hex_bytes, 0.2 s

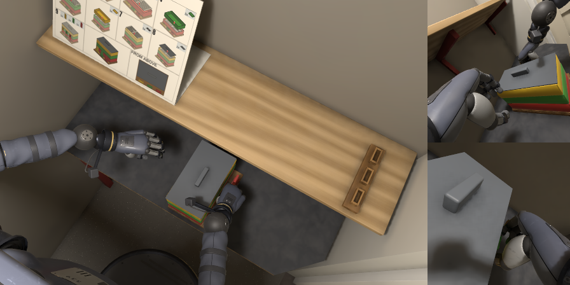R 75 1301 283, -1 99 13, 51 -11 85, 15, tips 15 25 124, 15 67 126, 6 44 70, -10 41 63, -21 40 57. L -165 1161 381, 41 91 1, -91 41 -3, 37, tips 15 -21 124, 21 -73 125, 4 -73 125, -13 -73 122, -28 -75 109. Base. Camera 2115, 2 94 35, 100 -3 0

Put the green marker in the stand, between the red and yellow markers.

8067F880E80E800801FFF80D8387F480A7B77F48027FF7EA8018067F28008008008008008008008008009D5800800800800800800800800800800800800800800800800800800
